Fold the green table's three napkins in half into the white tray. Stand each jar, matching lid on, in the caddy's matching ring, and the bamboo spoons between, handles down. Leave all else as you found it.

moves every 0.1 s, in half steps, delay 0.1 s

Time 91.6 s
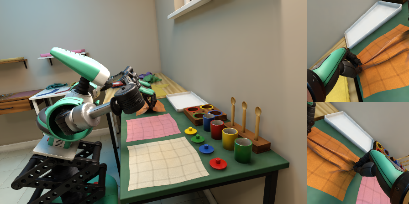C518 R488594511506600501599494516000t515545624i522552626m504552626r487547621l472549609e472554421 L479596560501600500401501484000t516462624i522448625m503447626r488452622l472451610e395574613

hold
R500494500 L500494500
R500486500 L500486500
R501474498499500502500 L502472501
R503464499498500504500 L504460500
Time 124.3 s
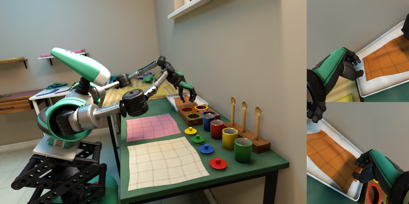C518 R543594513505600501597495522025t515527624i521567625m504566625r488568622l472570609e475563434 L537586563500600500401500484025t515473624i521434625m504433625r488433621l472431610e438568586

Rt500494502i499508502m500495497r500498499
Rt500481502i498517502m501483483r501484490l502491497
Rt501473501i496530500m502476464r502472469l506474484
Rt501471498i495529497m502482460r502474457l508469465
Rt501480498i496519497m501496471r502488459l505480456
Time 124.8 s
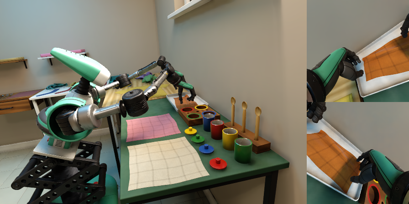C518 R543594513505600501597495522046t515506626i518591627m505545599r489544602l475551600e475563434 L537586563500600500401500484025t515473624i521434625m504433625r488433621l472431610e438568586

Rt500487497i498510497m501500486r500500475l501495468
Rt500493499m500500495r500502492l500500486
Rm500500496r500501496l500501495
Rl500500498
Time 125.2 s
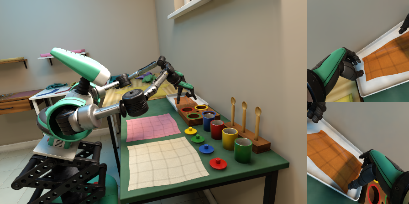C518 R543594513505600501597495522068t515489623i515603625m506543577r490540569l479539562e475563434 L537586563500600500401500484025t515473624i521434625m504433625r488433621l472431610e438568586

hold
Rm500500499r500500498
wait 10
Ri500503499
R499498497t500503501i499500500
R500500496500498500500
R500500496500496500500t500506502i500497501
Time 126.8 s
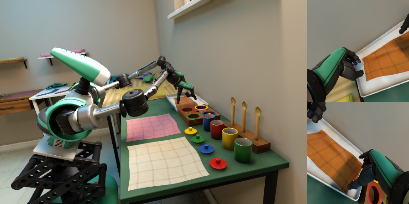C518 R543594513505600501597495522068t516489623i515602625m506544574r490540566l478539560e475563434 L537586563500600500401500484025t515473624i521434625m504433625r488433621l472431610e438568586

R500502496500496500500t499507502l500500499
R499502493500496500500t499511502i500492502m500500498r500501498l501501498
R499502493499496502500t499504500i500497500m500500499r500501500l501500500
R499502493499494502500t500504499i500496499m500500501r500500501
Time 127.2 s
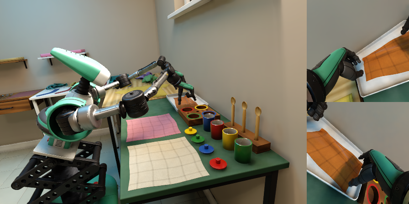C518 R543594512505600501597495525056t515499626i515597626m506544573r490540565l479539559e475563433 L537586563500600500401500484025t515473624i521434625m504433625r488433621l472431610e438568586

R501502494500494500500t500499499i500500499m500500501l500500501
R501502494500496500500t500503499i500496499
R499502493500496500500t500503500i500495500
R499502493500496500500t500506500i500493500
